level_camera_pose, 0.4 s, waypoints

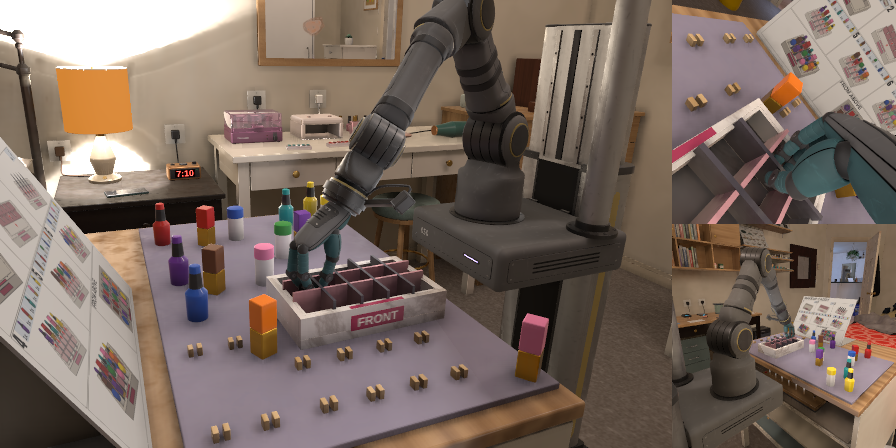R -20 318 677, 2 100 3, -86 4 -51, 2, tips 13 32 104, 17 47 105, 3 46 104. Base. Camera 377, 1 32 95, 100 -2 0
R495579419502600503414504449002t500500500i500500500m500500500 B500500500

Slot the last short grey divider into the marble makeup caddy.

R495580419502600503414504449020t500491500i500509500m500510500
